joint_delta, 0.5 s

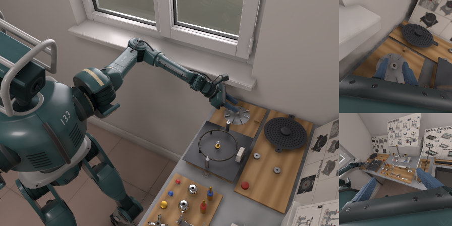R joints 98 89 -39 124 -50 73 9, 315 -244 458, 56 68 -47, 73 -67 -10, 110. L joints 103 120 -118 104 41 -32 -131, 325 690 70, 63 48 -61, 61 -80 -1, 39. Torso joints 380. Base. Camera 779 -94 994, -51 45 -74, 70 71 -6

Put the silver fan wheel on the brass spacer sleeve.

R499502499501501499499500 L560471397447430539559500 B500500500
